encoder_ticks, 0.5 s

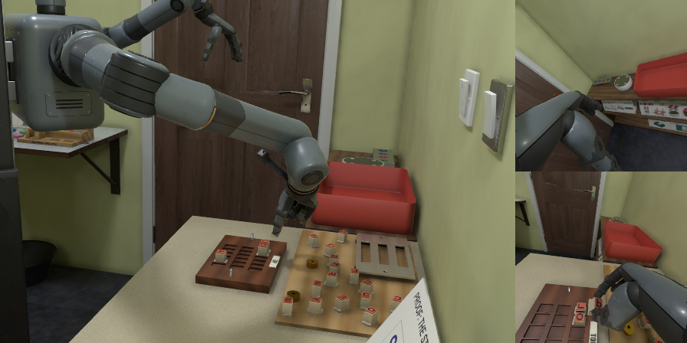R joints -21 86 1 100 124 -51 -33, 414 -439 88, -22 34 -91, 90 44 -5, 6, tips 15 30 123, 25 60 125, 6 45 64, -14 42 56. L joints 66 60 -37 116 62 -98 60, 588 148 414, 0 0 -100, -100 0 0, 96, tips 17 13 122, 29 -106 123, 6 -107 125, -18 -107 121. Torso joints 671. Camera -250 -1318 506, 54 80 -26, 83 -55 5
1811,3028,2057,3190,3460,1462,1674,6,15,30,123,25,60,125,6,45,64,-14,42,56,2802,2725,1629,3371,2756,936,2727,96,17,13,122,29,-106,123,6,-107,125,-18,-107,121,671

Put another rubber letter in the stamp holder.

1820,2926,2115,3175,3483,1166,1169,0,20,45,119,24,46,119,6,45,63,-14,43,56,2804,2725,1630,3371,2757,935,2727,96,17,13,122,29,-106,123,6,-107,125,-18,-107,121,670
